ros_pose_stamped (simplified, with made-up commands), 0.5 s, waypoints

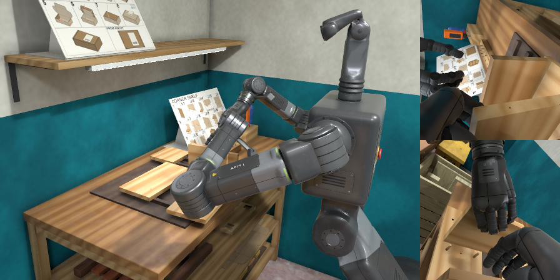R 416 -181 233, 3 10 -99, 30 95 10, 35, tips 15 21 124, 21 72 125, 4 72 125, -12 72 122, -27 74 109. L 439 -45 200, 66 5 -75, -5 100 2, 11, tips 16 -32 124, 21 -58 125, 4 -58 125, -12 -57 122, -28 -55 109. Base. Camera -106 1038 689, 43 -84 -34, -88 -47 3
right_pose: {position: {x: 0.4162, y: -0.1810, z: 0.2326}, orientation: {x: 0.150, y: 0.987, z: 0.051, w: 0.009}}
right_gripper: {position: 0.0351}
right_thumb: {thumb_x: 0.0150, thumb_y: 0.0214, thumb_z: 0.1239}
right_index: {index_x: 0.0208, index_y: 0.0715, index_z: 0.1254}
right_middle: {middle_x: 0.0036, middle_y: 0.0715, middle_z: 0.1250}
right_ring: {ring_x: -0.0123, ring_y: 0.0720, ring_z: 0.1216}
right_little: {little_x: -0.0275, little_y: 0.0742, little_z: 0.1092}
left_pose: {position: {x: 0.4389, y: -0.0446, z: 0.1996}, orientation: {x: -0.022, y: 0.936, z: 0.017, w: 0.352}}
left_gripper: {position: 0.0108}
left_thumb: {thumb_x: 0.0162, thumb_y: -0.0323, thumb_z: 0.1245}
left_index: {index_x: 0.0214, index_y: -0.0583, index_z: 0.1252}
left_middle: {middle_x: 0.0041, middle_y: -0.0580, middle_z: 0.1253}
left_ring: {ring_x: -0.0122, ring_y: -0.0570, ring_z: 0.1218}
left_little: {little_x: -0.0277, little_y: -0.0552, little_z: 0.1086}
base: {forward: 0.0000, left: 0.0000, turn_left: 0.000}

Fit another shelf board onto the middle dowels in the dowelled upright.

right_pose: {position: {x: 0.4162, y: -0.1812, z: 0.2325}, orientation: {x: 0.150, y: 0.987, z: 0.051, w: 0.009}}
right_gripper: {position: 0.0357}
right_thumb: {thumb_x: 0.0151, thumb_y: 0.0210, thumb_z: 0.1239}
right_index: {index_x: 0.0208, index_y: 0.0717, index_z: 0.1254}
right_middle: {middle_x: 0.0037, middle_y: 0.0716, middle_z: 0.1250}
right_ring: {ring_x: -0.0123, ring_y: 0.0722, ring_z: 0.1216}
right_little: {little_x: -0.0270, little_y: 0.0740, little_z: 0.1092}
left_pose: {position: {x: 0.4386, y: -0.0452, z: 0.1819}, orientation: {x: -0.022, y: 0.934, z: 0.018, w: 0.357}}
left_gripper: {position: 0.0000}
left_thumb: {thumb_x: 0.0162, thumb_y: -0.0514, thumb_z: 0.1182}
left_index: {index_x: 0.0206, index_y: -0.0475, index_z: 0.1212}
left_middle: {middle_x: 0.0045, middle_y: -0.0527, middle_z: 0.1231}
left_ring: {ring_x: -0.0119, ring_y: -0.0543, ring_z: 0.1208}
left_little: {little_x: -0.0276, little_y: -0.0553, little_z: 0.1085}
